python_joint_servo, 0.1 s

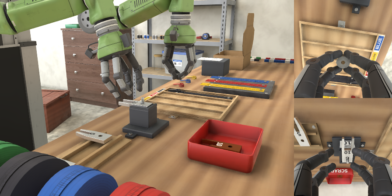R joints -42 -28 48 85 22 -109 -17, 405 20 105, 34 2 -94, -4 100 1, 36, tips 19 -26 147, 18 27 147, -18 24 147, -18 -24 147. L joints 4 -5 29 89 120 148 123, 461 227 113, 0 0 -100, -99 -13 0, 1, tips 19 8 146, 18 -9 146, -18 -8 146, -18 8 146. Torso joints 802. Base. Camera 779 -559 289, -46 84 -29, 88 48 -1
right.servo_j([-0.732, -0.486, 0.842, 1.486, 0.390, -1.898, -0.296])
right.gripper.move(0.036)
right.move_thumb(0.019, -0.026, 0.147)
right.move_index(0.018, 0.027, 0.147)
right.move_middle(-0.018, 0.024, 0.147)
right.move_ring(-0.018, -0.024, 0.147)
left.servo_j([0.076, -0.094, 0.508, 1.552, 2.098, 2.578, 2.149])
left.gripper.move(0.001)
left.move_thumb(0.019, 0.008, 0.146)
left.move_index(0.018, -0.009, 0.146)
left.move_middle(-0.018, -0.008, 0.146)
left.move_ring(-0.018, 0.008, 0.146)
torso.move(0.802)
base.move(0.000, 0.000, 0.000)

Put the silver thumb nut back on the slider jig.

right.servo_j([-0.554, -0.546, 0.907, 1.507, 0.552, -2.024, -0.394])
right.gripper.move(0.042)
right.move_thumb(0.019, -0.029, 0.147)
right.move_index(0.018, 0.029, 0.147)
right.move_middle(-0.018, 0.029, 0.147)
right.move_ring(-0.018, -0.030, 0.147)
left.servo_j([-0.018, -0.103, 0.492, 1.581, 2.087, 2.592, 2.240])
left.gripper.move(0.000)
left.move_thumb(0.018, 0.008, 0.146)
left.move_index(0.018, -0.008, 0.145)
left.move_ring(-0.018, 0.008, 0.145)
